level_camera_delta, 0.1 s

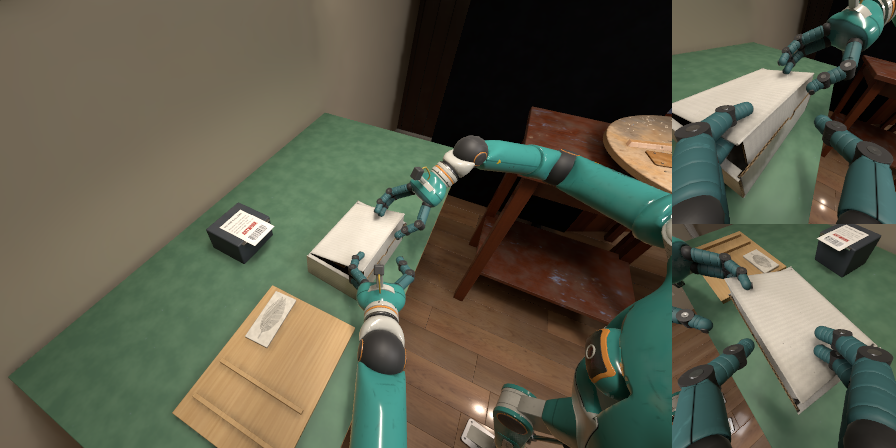R 143 523 505, -71 63 -32, -43 -1 90, 67, tips 0 -42 146, 12 41 147, -12 42 147. L 108 537 394, 12 27 95, 99 -12 -9, 68, tips 0 43 145, 12 -41 147, -12 -43 147. Base. Camera 641, 2 73 69, 100 -2 0

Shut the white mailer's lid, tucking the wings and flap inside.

R500499500500500500499t500500500i500499501m500500500 L490499483499500500501t500500500i500503501m500497500 B500500500
